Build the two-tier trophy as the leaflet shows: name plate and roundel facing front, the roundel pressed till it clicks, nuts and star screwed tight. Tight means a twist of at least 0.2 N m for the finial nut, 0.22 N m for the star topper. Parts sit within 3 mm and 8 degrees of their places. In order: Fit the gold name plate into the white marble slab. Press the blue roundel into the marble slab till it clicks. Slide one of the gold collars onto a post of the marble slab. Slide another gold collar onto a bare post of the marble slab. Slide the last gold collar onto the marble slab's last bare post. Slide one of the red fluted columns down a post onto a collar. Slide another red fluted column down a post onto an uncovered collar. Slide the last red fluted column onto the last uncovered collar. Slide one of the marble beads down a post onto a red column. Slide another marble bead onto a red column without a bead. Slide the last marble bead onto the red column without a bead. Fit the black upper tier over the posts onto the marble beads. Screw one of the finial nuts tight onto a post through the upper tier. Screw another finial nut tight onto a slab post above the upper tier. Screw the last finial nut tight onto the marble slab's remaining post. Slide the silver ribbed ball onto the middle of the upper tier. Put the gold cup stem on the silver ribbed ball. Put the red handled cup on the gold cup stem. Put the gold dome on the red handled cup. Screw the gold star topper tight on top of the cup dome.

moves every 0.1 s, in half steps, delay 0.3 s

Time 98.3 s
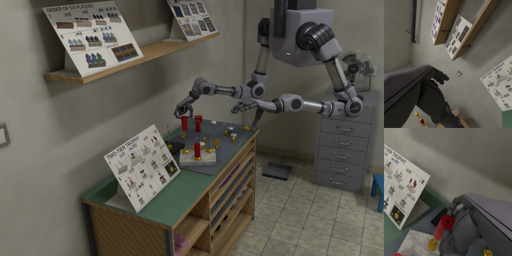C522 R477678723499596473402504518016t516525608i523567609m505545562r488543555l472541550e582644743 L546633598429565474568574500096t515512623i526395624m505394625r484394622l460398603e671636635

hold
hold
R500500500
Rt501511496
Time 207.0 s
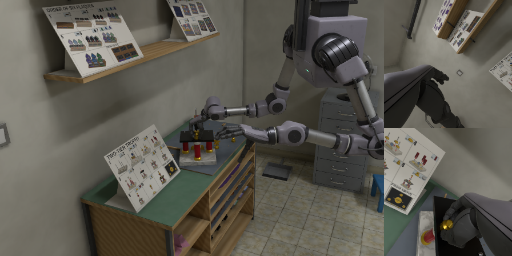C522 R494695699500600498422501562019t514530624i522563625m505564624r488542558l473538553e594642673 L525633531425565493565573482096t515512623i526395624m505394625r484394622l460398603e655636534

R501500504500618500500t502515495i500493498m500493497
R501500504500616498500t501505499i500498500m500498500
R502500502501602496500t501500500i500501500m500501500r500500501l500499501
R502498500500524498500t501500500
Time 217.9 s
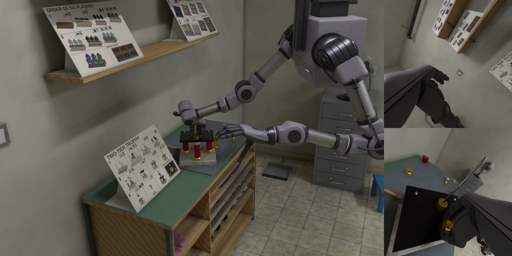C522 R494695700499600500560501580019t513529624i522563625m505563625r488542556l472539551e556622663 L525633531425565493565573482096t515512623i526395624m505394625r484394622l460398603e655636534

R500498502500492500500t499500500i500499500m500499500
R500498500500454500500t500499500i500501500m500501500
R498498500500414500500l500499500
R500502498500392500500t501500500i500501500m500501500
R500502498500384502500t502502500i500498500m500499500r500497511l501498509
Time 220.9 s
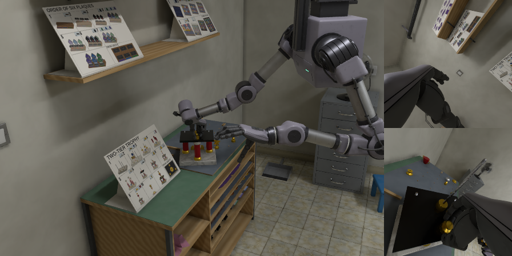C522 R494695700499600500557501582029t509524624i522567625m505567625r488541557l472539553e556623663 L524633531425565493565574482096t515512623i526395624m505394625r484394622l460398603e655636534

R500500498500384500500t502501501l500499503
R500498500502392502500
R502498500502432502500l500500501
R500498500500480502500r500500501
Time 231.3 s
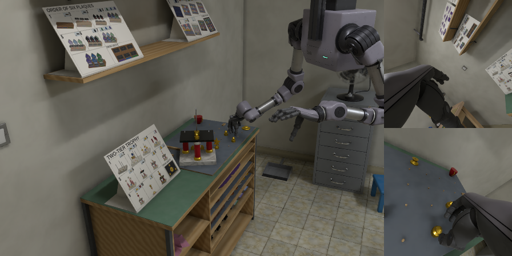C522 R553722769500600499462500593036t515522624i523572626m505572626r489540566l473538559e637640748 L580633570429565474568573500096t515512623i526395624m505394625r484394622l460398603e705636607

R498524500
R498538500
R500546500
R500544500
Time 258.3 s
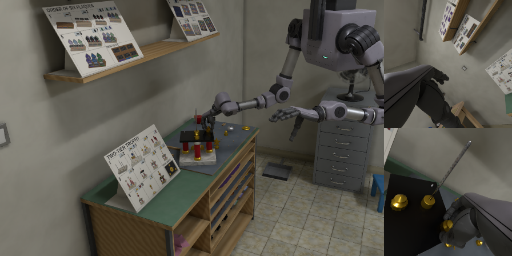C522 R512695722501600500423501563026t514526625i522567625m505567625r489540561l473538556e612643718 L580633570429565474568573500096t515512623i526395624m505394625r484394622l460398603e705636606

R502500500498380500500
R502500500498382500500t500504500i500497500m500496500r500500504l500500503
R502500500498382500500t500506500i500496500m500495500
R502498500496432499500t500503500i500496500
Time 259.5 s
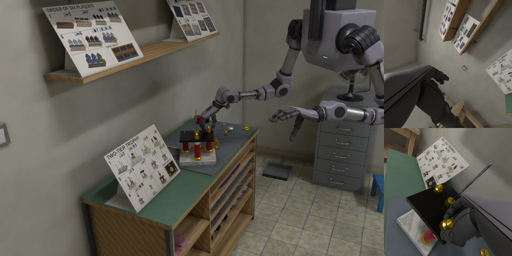C522 R512695722501600499400501495019t514530624i522565625m505564625r489540563l473538557e617643732 L580633570429565474568573500096t515512623i526395624m505394625r484394622l460398603e705636607

R496500499502620500500t504522492i499489497m500490496l500500498
R496498499502618500500t504519494i499492498m500492497r500501497l500501498
R496498501502618498500r500501498l500501498
R498498502502618498500t502510498i500496499m500496499r500500499l500500499
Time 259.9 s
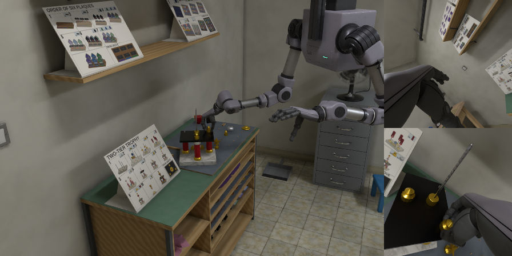C522 R512695722500600498422501563019t514529624i522564625m505563625r489540559l473538555e612643719 L580633570429565473568573500096t515512623i526395624m505394625r484394622l460398603e705636607

R498498502502618498500t499500500i500500499m500499500r500500502l500499501
R498498502502568498500t500499500i500501500m500500499r500499502
R498498500500480498500m500501500
R500502498500412500500t501500500i500501500m500500499
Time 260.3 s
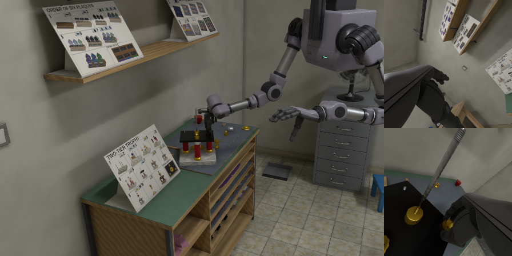C522 R512695722499600499505501600020t513529624i522564625m505563625r488541557l473538553e589632706 L580633570429565473568574500096t515512623i526395624m505394625r484394622l460398603e705636607

R502502498500386500500t501500500i500502500
R500500498500382500500t500499500m500501500
R500500500500384500500
R502500500500382502500t500499499
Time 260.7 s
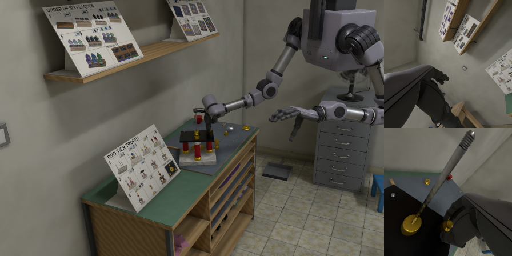C522 R511695722500600499496501600023t513527625i522565625m505565625r488541559l473537554e593635707 L580633570429565474568573500096t515512623i526395624m505394625r484394622l460398603e705636607

R502500500500380502500i500499500
R502500500500382502500
R500498500498380500500m500501500r500500501l500500501
R502498500498382500500t501500501i500501500r500500503l500500502
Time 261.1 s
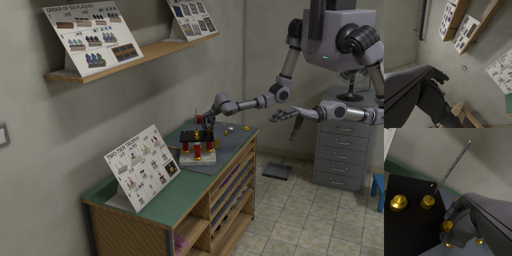C522 R512695722501600500417501556026t514526624i522567625m505566625r488541559l473537554e614643722 L580633570429565474568573500096t515512623i526395624m505394625r484394622l460398603e705636606

R502500500498384502500r500500503l500500503
R500500500496384501500t501502500i500498500m500496500r500500506l500500505
R500500500497384497500t501506500i500496500m500495500
R500498500496432499500
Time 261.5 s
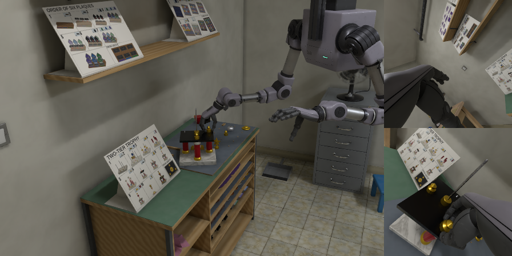C522 R512695722501600501403501475026t514525624i522566625m505567625r489540561l473537555e614641740 L580633570429565474568573500096t515512623i526395624m505394625r484394622l460398603e705636606

R500498500496518499500t500506499i500498500m500498499
R502502498498588500500t501519494i499493498m500493497r500500498l500500498
R500502498498614500500t503528489i499487495m500487494r500500497
R498500498500620502500t504525490m500488494l500500497
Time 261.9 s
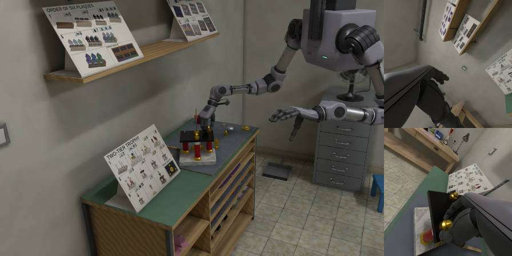C522 R512695722500600501435501424022t515527625i522565625m505563626r489540566l473537560e606636747 L580633570429565474568574500096t515512623i526395624m505394625r484394622l460398603e705636607

R497500497500618500500t504524491i499486495m500486494r500500497l500500497
R497500497502618500500i499486496m500487495r500500497
R496498499502618500500t504525491l500500498
R496498499502618500500i499487496r500500497l500500498
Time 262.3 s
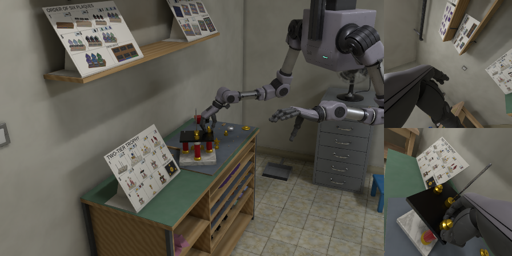C522 R512695722501600499400501495019t514530624i522564625m505563625r489541563l473537557e617643732 L580633570429565474568573500096t515512623i526395624m505394625r484394622l460398603e705636607

R496500499502618500500t504524492i499488496m500488495l500501498
R496500499502620500500t504523493m500489496r500501497l500501498
R496498501502618498500t504521493i499490497m500490496l500501498
R498498502500618498500t502511497i500495498m500495498r500500499l500500499
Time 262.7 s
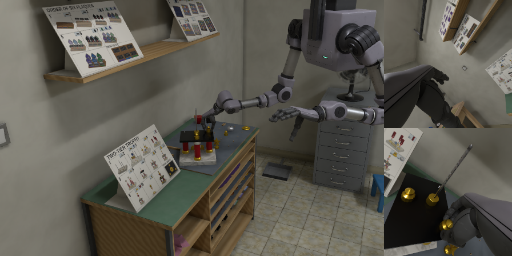C522 R512695722500600498422501562019t514529624i522564625m505562625r489541560l473537555e612643719 L580633570429565473568573500096t515512623i526395624m505394625r484394622l460398603e705636607

R498498502500620498500t500501500i500501500m500499500r500499501l500499501
R498498502502570498500t501500500m500501500r500499502
R498498500502480498500t501500500i500501500
R500502498500412498500t501500499i500501500m500500499
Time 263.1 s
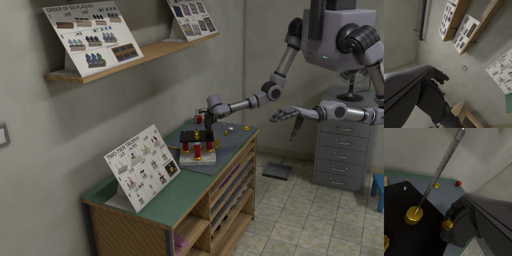C522 R512695722499600499493501600019t513529624i522563625m505563625r488541557l473538552e594636708 L580633570429565473568574500096t515512623i526395624m505394625r484394622l460398603e705636607

R502502498500388498500t500499499i500502500m500500499
R500500498500380500500t500498499i500502500m500501499
R500498498500380502500m500501500
R502500500500384502500t500499500m500501500
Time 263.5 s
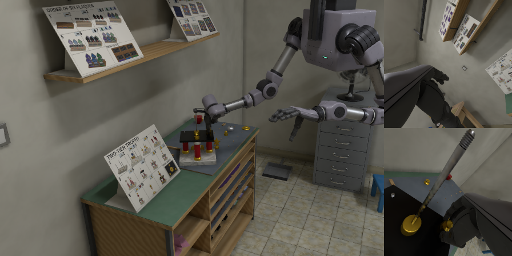C522 R512695722500600500486500599024t514527624i522565625m505565625r489540559l473537554e598638709 L580633570429565474568573500096t515512623i526395624m505394625r484394622l460398603e705636607

R502500500500382502500
R502500500498382500500l500500501
R500498500498382500500t501501500r500500504l500500503
R500498500498384502500l500500504
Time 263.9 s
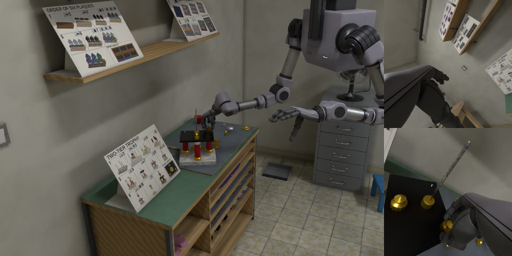C522 R512695722501600500423501564027t514525623i522567625m505566625r489540559l473537554e612643718 L580633570429565474568573500096t515512623i526395624m505394625r484394622l460398603e705636606

R500500500498382502500t501501500m500501500r500500505l500500504
R500500500496384499500t501501501i500498501m500497501r500500504l500500503
R500498502497380497500t500503501i500497501m500496501
R502498502496404499500i500496500m500495500
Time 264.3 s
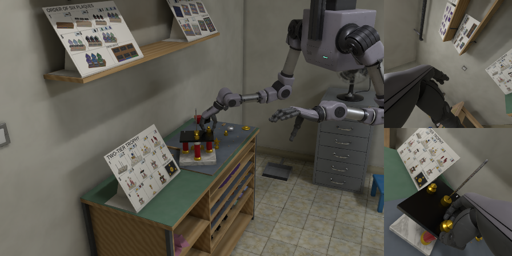C522 R512695722501600501401501486027t514525624i522567625m505567625r489540562l473537556e616642735 L580633570429565474568573500096t515512623i526395624m505394625r484394622l460398603e705636606

R502498500496450499500t500504499i500498499m500499499
Rt501514496i499493498m500494497r500500498l500501498
Rt502523492i499489496m500490495r500500497l500500497
Rt502518494i499491497m500491496
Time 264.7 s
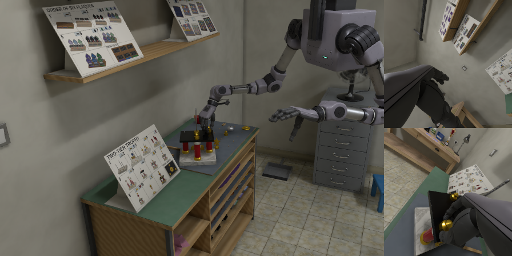C522 R512695722500600501439501421023t515527625i522565626m505564626r489540566l473537559e605636748 L580633570429565474568574500096t515512623i526395624m505394625r484394622l460398603e705636607

R500500498500524500500t502518494r500500497l500500498
R498500498500568500500m500491496r500500497l500500498
R498500498500602500500t502519494i499491497l500500498
R498500500500618500500t503522492i499489496m500489495r500500497l500500498
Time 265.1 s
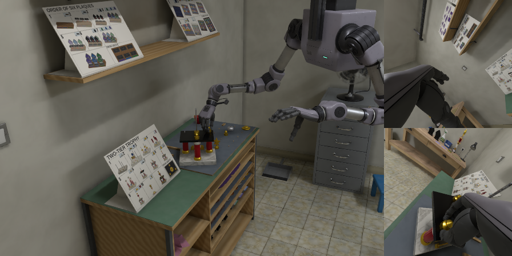C522 R512695722500600500444500417020t515529624i522563625m505563625r489540563l473538557e603635748 L580633570429565474568573500096t515512623i526395624m505394625r484394622l460398603e705636607

R498500500502618500500t503525491i499488496m500488495l500501498
R498500500502620500500t504526490m500487494r500501497l500501498
R498500500502620500500l500501498
R498500500502618500500r500501498
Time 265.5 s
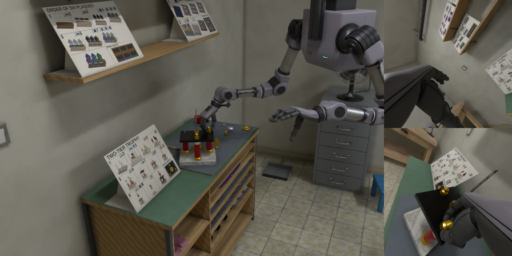C522 R512695722501600499407501464019t515529624i522563625m505563625r489540560l473538554e614641741 L580633570429565474568573500096t515512623i526395624m505394625r484394622l460398603e705636607

R498500502504618501500t503525491m500488495r500501499l500501499
R498500502504620501500t503524491r500501499
R498498502502618500500
R498498502502618498500t503523492i499489497m500489496r500501499l500501499
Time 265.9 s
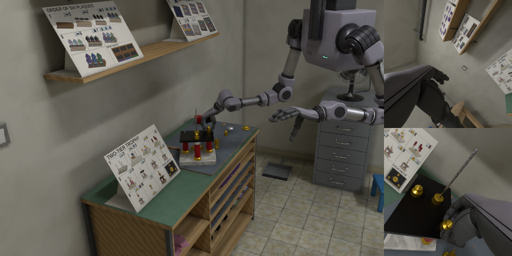C522 R512695722501600498411502545019t515530624i522563625m505563625r488541557l473539552e615644723 L580633570429565473568573500096t515512623i526395624m505394625r484394622l460398603e705636607

R498498502502618498500t502512497i500495499m500494498
R500498502502616498500t501500500i500501500m500499500r500499500l500499500
Rt500499500m500500499r500499501l500499501
R500498502500480498500m500501500
